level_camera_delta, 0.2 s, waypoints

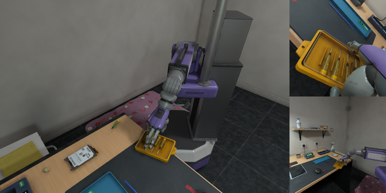R 70 607 541, 1 100 2, -58 3 -81, 93, tips 17 24 104, 27 140 93, 4 140 105, -9 31 78, -19 32 70. Camera 625, 0 58 81, 100 -1 0

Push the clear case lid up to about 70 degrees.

R496506491502500499500t500499499i500500499m501502498r500500500l500500501
